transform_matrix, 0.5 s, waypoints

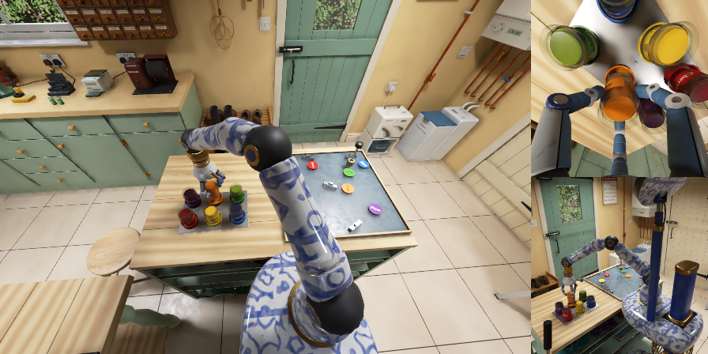R 509 338 113, 2 0 -100, -26 96 0, 50, tips 0 -32 146, 30 16 146, -28 17 146. Base. Head -4 50. Camera 17 145 742, 64 -5 -77, -8 -100 0
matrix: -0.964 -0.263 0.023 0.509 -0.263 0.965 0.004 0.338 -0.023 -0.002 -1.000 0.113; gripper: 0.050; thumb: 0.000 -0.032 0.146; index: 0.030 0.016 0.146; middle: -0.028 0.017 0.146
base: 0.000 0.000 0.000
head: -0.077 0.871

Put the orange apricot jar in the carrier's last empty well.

matrix: -0.965 -0.263 0.005 0.510 -0.263 0.965 -0.011 0.338 -0.002 -0.012 -1.000 0.075; gripper: 0.035; thumb: 0.000 -0.019 0.142; index: 0.012 0.006 0.139; middle: -0.011 0.005 0.139
